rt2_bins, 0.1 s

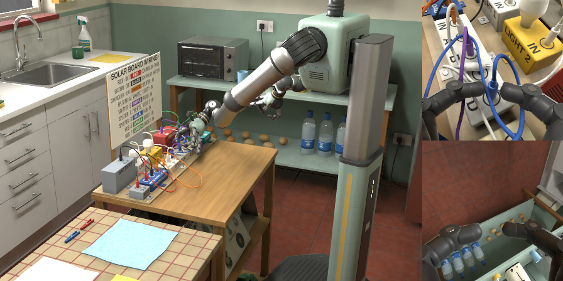R 426 -164 135, 51 -24 -83, 86 22 47, 20, tips 0 -20 129, 23 101 130, 0 18 131, -23 103 129. L 610 267 78, 20 81 -55, 97 -24 -1, 15, tips 0 17 129, 23 -101 131, 0 -15 131, -23 -103 129. Base. Camera -725 1894 947, 54 -75 -37, -81 -58 1

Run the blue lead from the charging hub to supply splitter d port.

0 128 128 128 128 128 128 214 128 128 128 128 128 128 128 128 128 128 128 128 128 131 128 128 128 128 224 128 128 128 128 128 128 128 128 128 128 128 128 128 128 128
